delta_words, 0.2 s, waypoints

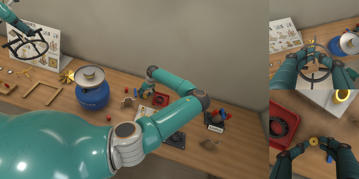R 162 754 543, -1 100 0, -96 -1 -27, 28, tips 0 -22 144, 12 23 146, -12 22 146. L -427 374 573, 26 89 39, 82 1 -57, 0, tips 0 8 145, 12 -7 146, -12 -7 146. Camera 1502, 9 79 61, 99 -11 0

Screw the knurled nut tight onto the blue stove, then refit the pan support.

R right 1 down 12 near 1 tipaway 0 close 6t500502501i500496501m500497501 L up 1 near 1 tipaway 0t500467478i500528483m500532478
